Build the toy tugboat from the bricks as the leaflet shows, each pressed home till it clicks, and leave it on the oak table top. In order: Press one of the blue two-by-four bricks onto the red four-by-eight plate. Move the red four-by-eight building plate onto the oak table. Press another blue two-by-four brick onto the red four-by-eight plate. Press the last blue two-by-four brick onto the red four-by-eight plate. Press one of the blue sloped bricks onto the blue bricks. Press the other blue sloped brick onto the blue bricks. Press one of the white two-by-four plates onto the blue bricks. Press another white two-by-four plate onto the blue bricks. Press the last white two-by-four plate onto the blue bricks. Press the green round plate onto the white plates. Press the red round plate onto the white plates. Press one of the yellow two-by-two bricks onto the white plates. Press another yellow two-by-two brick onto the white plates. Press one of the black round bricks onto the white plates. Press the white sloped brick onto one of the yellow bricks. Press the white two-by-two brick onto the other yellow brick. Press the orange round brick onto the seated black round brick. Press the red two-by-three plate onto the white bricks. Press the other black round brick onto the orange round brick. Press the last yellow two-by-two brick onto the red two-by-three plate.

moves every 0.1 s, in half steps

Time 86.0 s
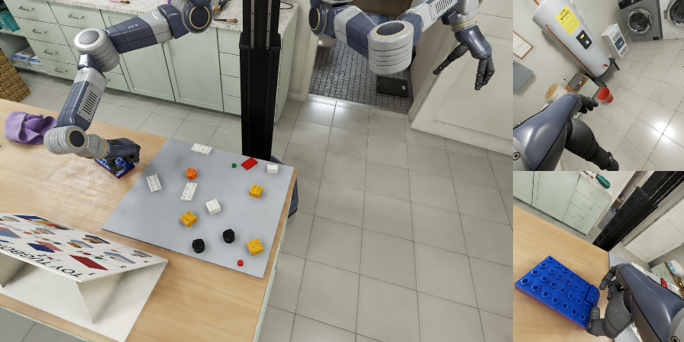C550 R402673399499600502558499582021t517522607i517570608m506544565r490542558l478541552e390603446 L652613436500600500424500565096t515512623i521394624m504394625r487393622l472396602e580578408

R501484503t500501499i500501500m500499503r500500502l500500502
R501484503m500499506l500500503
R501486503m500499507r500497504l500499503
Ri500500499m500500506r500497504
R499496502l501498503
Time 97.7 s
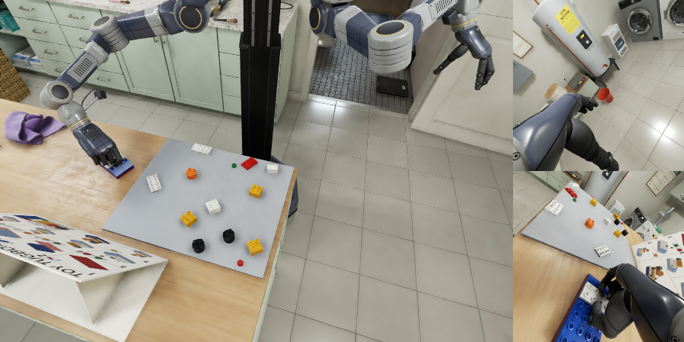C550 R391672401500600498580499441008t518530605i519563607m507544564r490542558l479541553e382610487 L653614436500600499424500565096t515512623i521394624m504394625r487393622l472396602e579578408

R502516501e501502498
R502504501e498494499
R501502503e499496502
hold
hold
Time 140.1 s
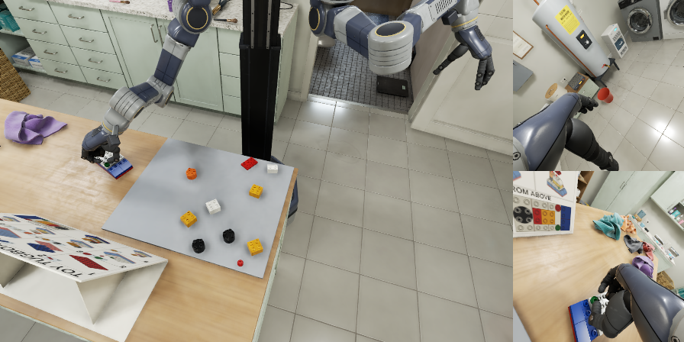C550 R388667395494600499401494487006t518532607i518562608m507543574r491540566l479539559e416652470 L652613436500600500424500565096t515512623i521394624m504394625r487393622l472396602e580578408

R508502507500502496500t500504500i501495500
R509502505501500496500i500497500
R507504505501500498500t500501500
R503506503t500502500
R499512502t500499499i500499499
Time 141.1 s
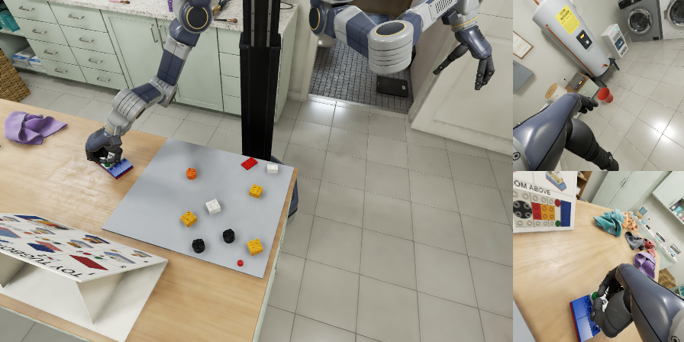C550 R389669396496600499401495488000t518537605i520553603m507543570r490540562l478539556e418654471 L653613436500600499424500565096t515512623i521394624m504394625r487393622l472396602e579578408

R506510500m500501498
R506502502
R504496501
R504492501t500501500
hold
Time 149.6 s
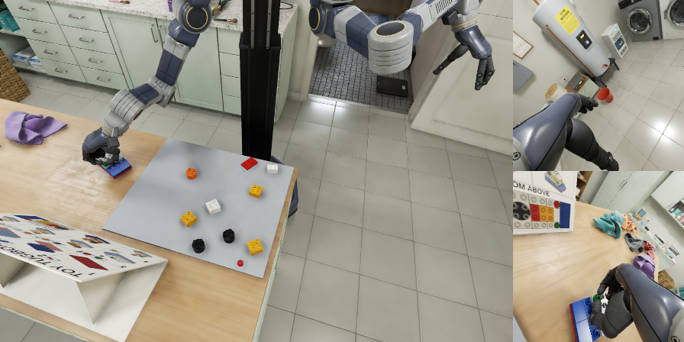C550 R387669396494600499401494488004t518533606i518559608m506544568r490541561l479540555e417653471 L652613436500600500424500565096t515512623i521394624m504394625r487393622l472396602e580578408

R501502503
hold
R499500502
hold
hold
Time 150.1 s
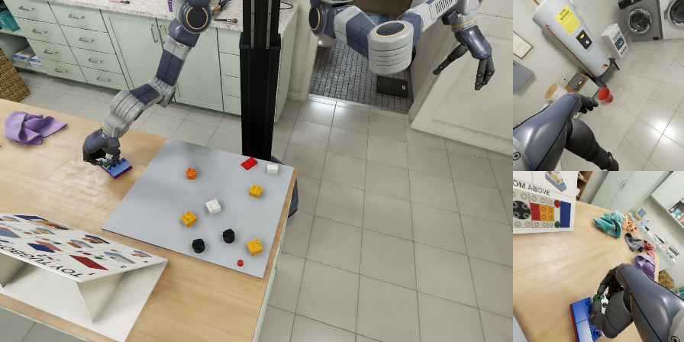C550 R387670396494600499401494488004t518533606i518559608m506544568r490541561l479540555e417653471 L652613436500600500424500565096t515512623i521394624m504394625r487393622l472396602e580578408

Rt500501499i501497499
Ri500499500
Rt500499500i500501500
Rt500497500i500503500
Ri500503500
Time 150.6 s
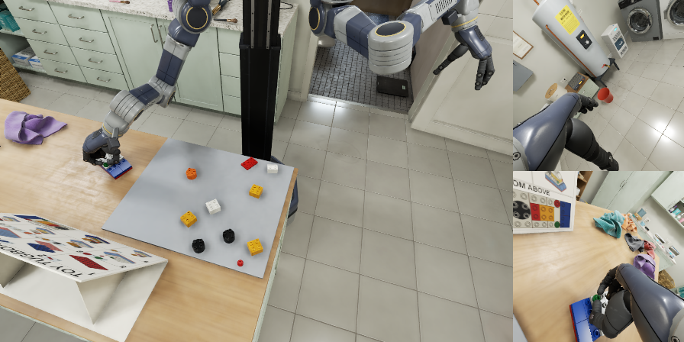C550 R387670396494600499401494488005t518532606i518560608m506544568r490541561l479540555e417653471 L652613436500600500424500565096t515512623i521394624m504394625r487393622l472396602e580578408

Rt500499500i499504500m500500502r500500502l500500502
Rm500500504l500499503
Rm500500505r500500502
Rr500500502l501499502
R499498502i500499499r500500502
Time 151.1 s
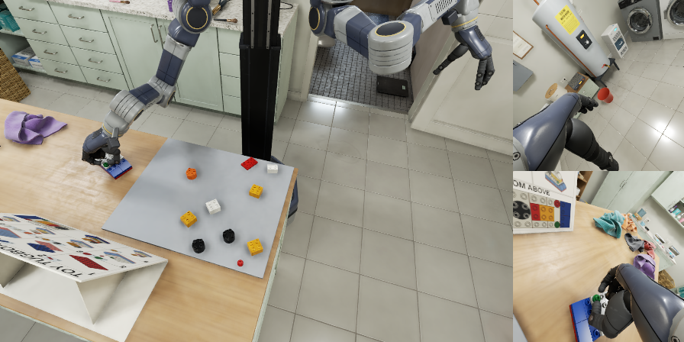C550 R387670396494600499401494488008t518531606i518564608m506544573r490541564l478539558e417653471 L652613436500600500424500565096t515512623i521394624m504394625r487393622l472396602e580578408

R501494503m500500501
R501486503r500500501l500500501
R499482502
R499488502
hold
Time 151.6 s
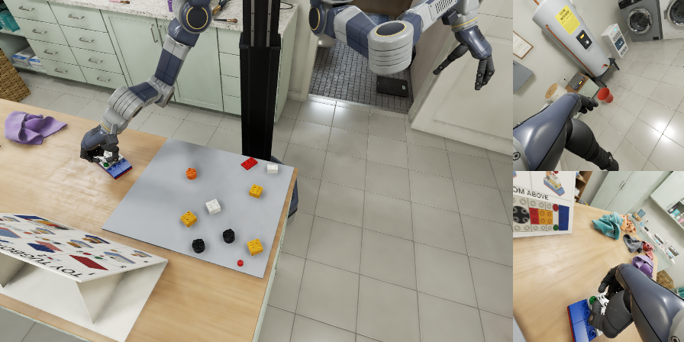C550 R387667396494600499401494488008t518531606i518563608m506544574r490541566l479539560e416652470 L652613436500600500424500565096t515512623i521394624m504394625r487393622l472396602e580578408

hold
R506500502t500504500i501496500e494496500
R509502504501500498500t500505500i501495500
R509502505500500496500
R507502505500500496500i500496500
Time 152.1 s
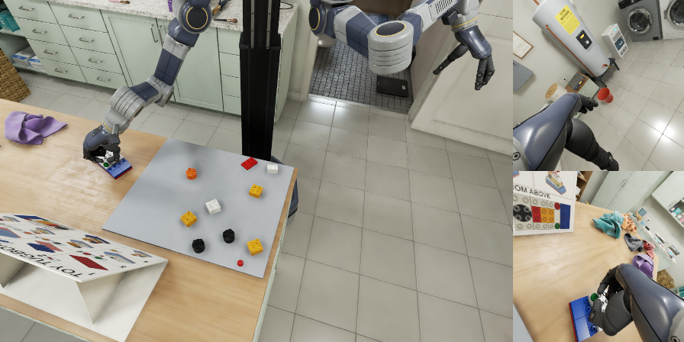C550 R389667396496600499401496488001t518535606i519559608m506544574r490541566l479539560e416652470 L652613436500600500424500565096t515512623i521394624m504394625r487393622l472396602e580578408

R505504504t500501500
R501506503t500501500
R499512502t500498500
R499516502t500500499i500497499m500500498r500500499l500500498
R501514503t500502500i500500501m500500501r500500501l501500500
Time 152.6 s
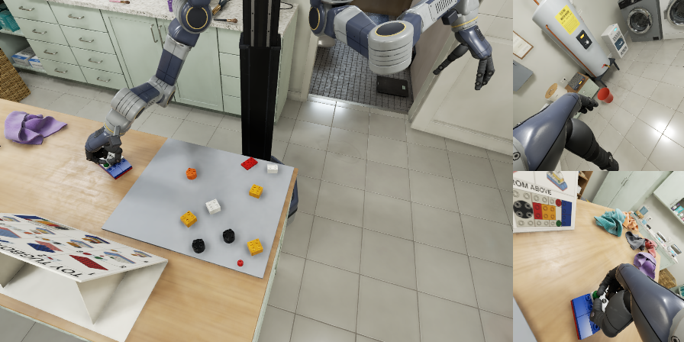C550 R389669396496600499401496488000t518535606i519556607m506544573r490541565l479539559e417653471 L652613436500600500424500565096t515512623i521394624m504394625r487393622l472396602e580578408

R501516503t500502499i500499500m499500500r500499500l500500499
R501516503m500500498r500500498l500500498
Rm500500497r500500497
R504506501m500500497r500500497l501501498
R504498501m500500497r500501498l501501498
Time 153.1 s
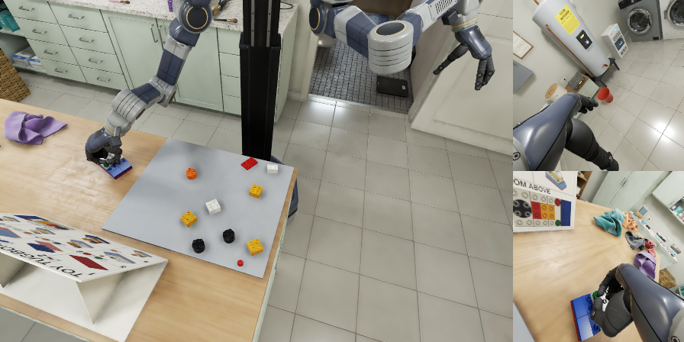C550 R389670396496600499401496488000t518537605i519554605m506544571r490540563l479539557e417653471 L652613436500600500424500565096t515512623i521394624m504394625r487393622l472396602e579578408

R504492501r500501498
R501488503i500500501l500500499
R499488504t500501500m500500499
Rt500500501i500502501m500500502r500500502l500500502
hold
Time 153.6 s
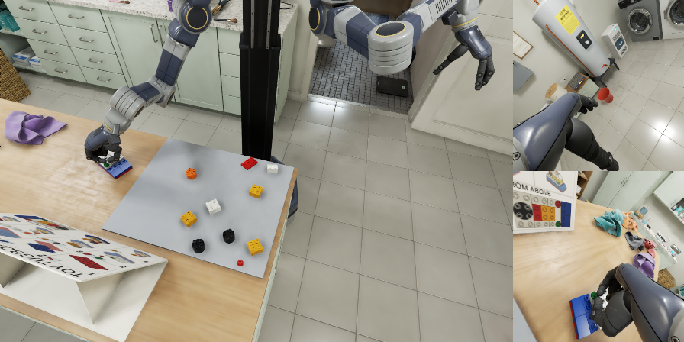C550 R389668397497600499401496488000t518538605i519555607m506544569r490541562l479540556e417653471 L652613436500600500424500565096t515512623i521394624m504394625r487393622l472396602e580578408

Rt500500501
R503496499t500495501i499505501m500500502r500500502l500500502
R511482494500494500500t500492500i499508500m500500502
R525472484500488500500i499507500m500500502r500500502
R549478467500480500500m500500502r500499501l500499501
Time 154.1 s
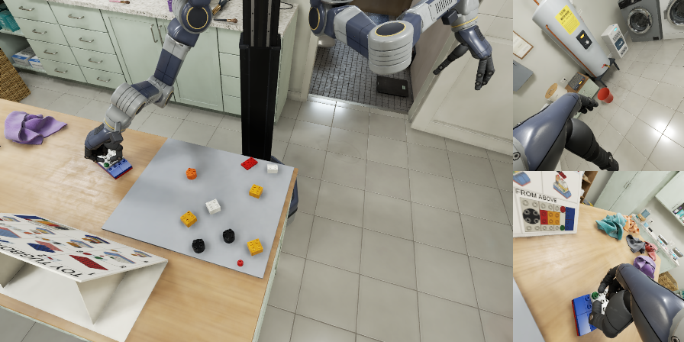C550 R392665395497600499401496483008t518531606i518563608m506544572r490541565l479540559e416652468 L652613436500600500424500565096t515512623i521394624m504394625r487393622l472396602e580578408

R569490449500472500500m500500502r500499501e493488467
R581498441500466500500
R583500440500464500500
R584500438500464500500
R584500438498464499500
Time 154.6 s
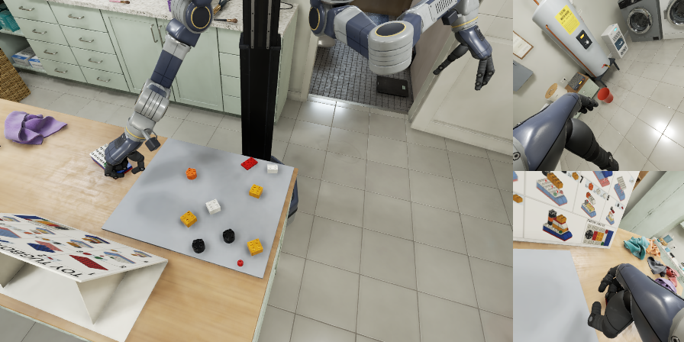C550 R414663378496600499411496454009t518530606i518564608m506543574r490540566l478539559e416649458 L652613436500600500424500565096t515512623i521394624m504394625r487393622l472396602e580578408

R583498440498464499500e505482455
R583498440498464499500e505478453
R583498440498464499500e510478452
R583500440498464499500e514478452
R583500440498464499500e517478451
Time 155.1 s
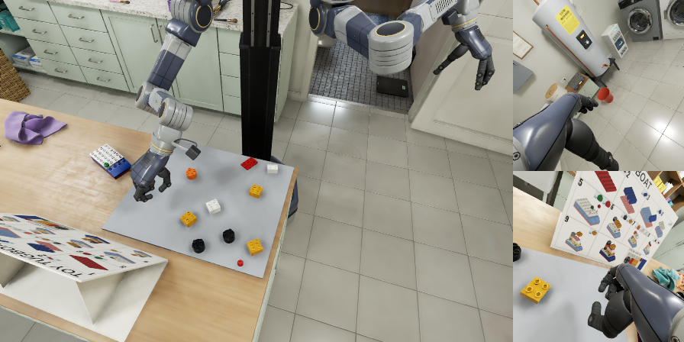C550 R437664361497600497432496427010t518530606i518564608m506543574r490540566l478539559e419643445 L652613436500600500424500565096t515512623i521394624m504394625r487393622l472396602e580578408

R583500440498464499500e521476450
R583498440498464499500e526474450
R583498440498464499500e528472451
R583498440498464499500e531470452
R581498439498464499500e535468453
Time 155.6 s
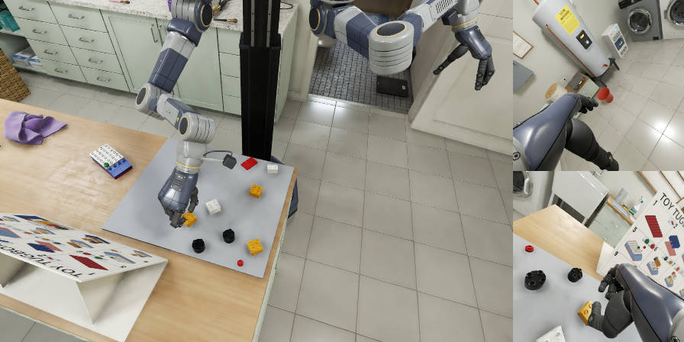C550 R461664344498600497461496408010t518529606i518564608m506543574r490540566l478539559e426636431 L653613436500600500424500565096t515512623i521394624m504394625r487393622l472396602e580578408

R582498437496466499500e539466455
R582498437496466499500
R581498439498464499500
R579498440498464499500
R573504444496468499500
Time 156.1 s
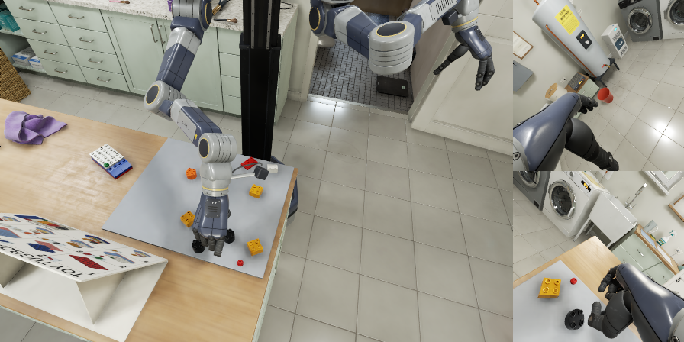C550 R485664327499600496494495400010t518529606i518564608m506543574r490540566l478539559e440625419 L653613436500600500424500565096t515512623i521394624m504394625r487393622l472396602e580578408

R563514453496472499500
R539528470498482499500
R514534486498492499500
R501524498
R497508503
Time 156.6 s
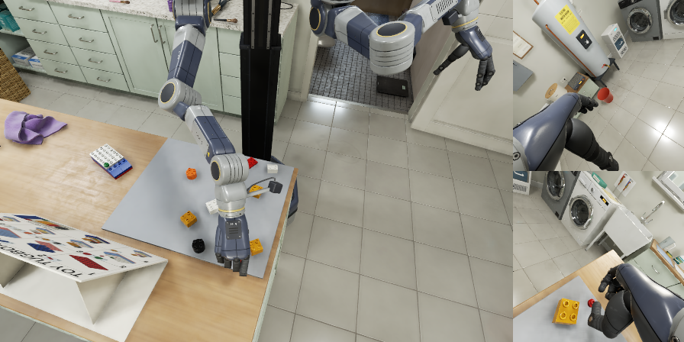C550 R495670319500600495509495401010t518529606i518564608m506543574r490540566l478539559e450622415 L653614436500600500424500565096t515512623i521394624m504394625r487393622l472396602e580578408

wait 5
R497498503
hold
R497498503
hold
hold
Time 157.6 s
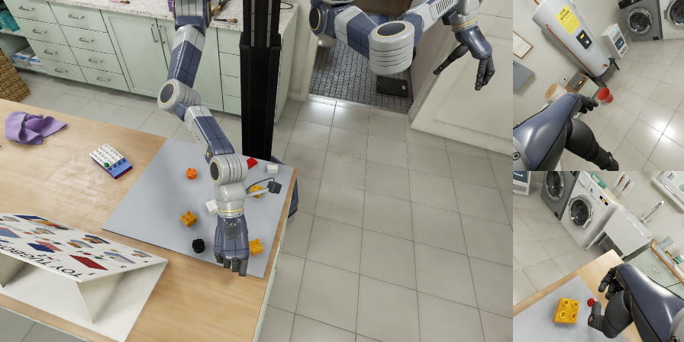C550 R495670319500600494509494401010t518529606i518564608m506543574r490540566l478539559e450622416 L653613436500600500424500565096t515512623i521394624m504394625r487393622l472396602e580578408

R497510503
R497522503
R497528503
R497524501
R497518503
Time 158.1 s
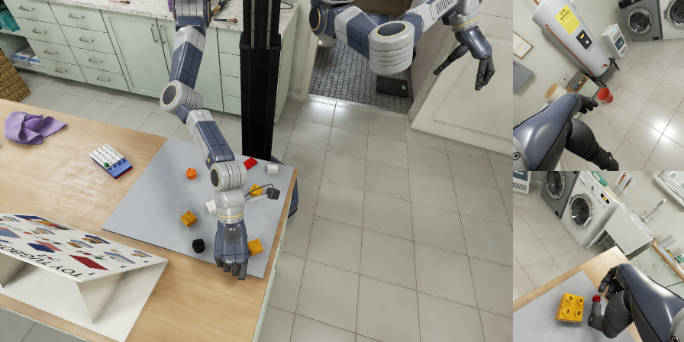C550 R494676319500600494509494401010t518529606i518564608m506543574r490540566l478539559e451623416 L653613436500600500424500565096t515512623i521394624m504394625r487393622l472396602e580578408

R499508504
R499502504
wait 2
R499500504t500505500i500495500
hold
Ri501495500
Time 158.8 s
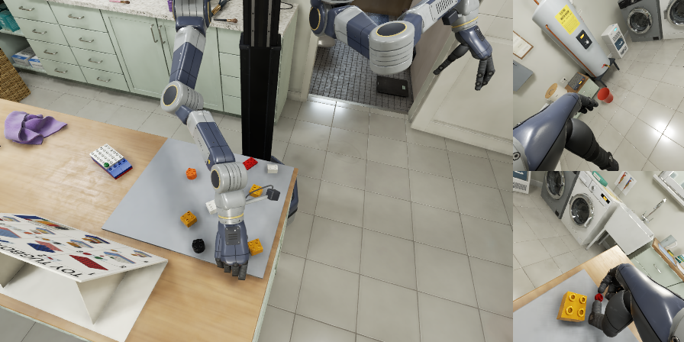C550 R494677319500600494509494401005t518533606i518561608m506543574r490540566l478539559e451624417 L653613436500600500424500565096t515512623i521394624m504394625r487393622l472396602e580578408

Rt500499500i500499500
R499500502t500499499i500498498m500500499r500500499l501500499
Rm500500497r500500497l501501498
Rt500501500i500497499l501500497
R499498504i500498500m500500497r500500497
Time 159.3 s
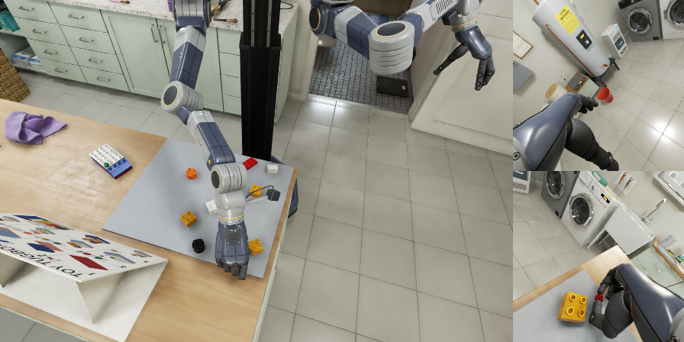C550 R495677319500600494509494401004t517532606i518559607m506544572r490540563l479539557e452624416 L653613436500600500424500565096t515512623i521394624m504394625r487393622l472396602e580578408

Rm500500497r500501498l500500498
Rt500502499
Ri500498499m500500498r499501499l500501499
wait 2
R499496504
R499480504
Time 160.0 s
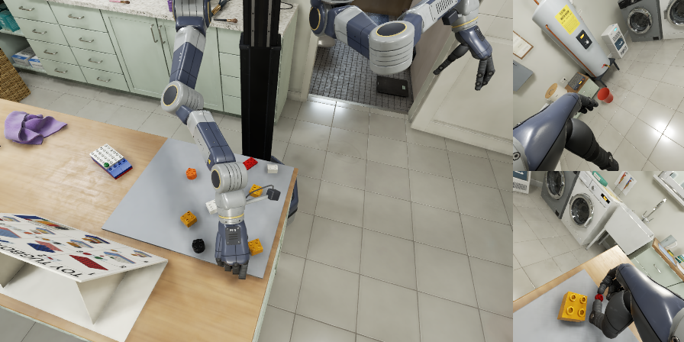C550 R495677319500600494509494401004t518533606i518560608m506544568r490541561l479540555e451624417 L653613436500600500424500565096t515512623i521394624m504394625r487393622l472396602e580578408

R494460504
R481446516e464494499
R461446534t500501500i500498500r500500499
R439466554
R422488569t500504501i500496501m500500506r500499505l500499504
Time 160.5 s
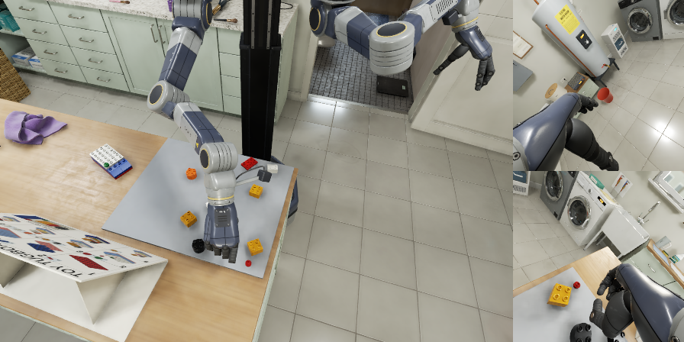C550 R487666326500600494508494401001t518535605i519557607m507543568r490541561l479540555e439627420 L653614436500600500424500565096t515512623i521394624m504394625r487393622l472396602e580578408

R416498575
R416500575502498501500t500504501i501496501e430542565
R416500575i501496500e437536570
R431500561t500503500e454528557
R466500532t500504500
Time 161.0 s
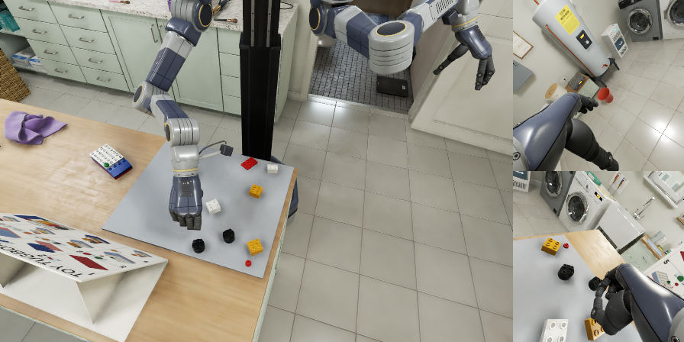C550 R465666344500600493509493401000t518539607i520552608m507543574r490540566l478539559e421638437 L652613436500600500424500565096t515512623i521394624m504394625r487393622l472396602e580578408

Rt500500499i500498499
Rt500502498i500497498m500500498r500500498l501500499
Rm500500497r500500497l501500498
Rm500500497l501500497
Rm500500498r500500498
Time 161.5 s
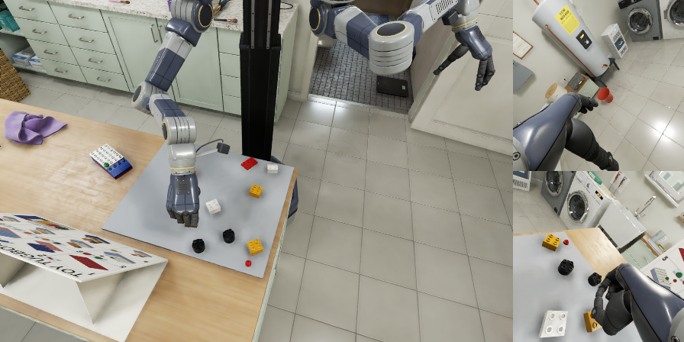C550 R464666345500600494509494401000t517540606i519551608m507544571r490540563l479539557e420638438 L653613436500600500424500565096t515512623i521394624m504394625r487393622l472396602e580578408

R508492495500498500500t500501499i500500499l500500499
R523484485500496500500t500495502i499506500m500500501r500500501l500500501
R541484471500492500500t500491500i498512500m500500502r500500502l500500502
R557492458498486499500t500490501i498512500m500500503r500500502
R569498449498484499500r500500502l500500502
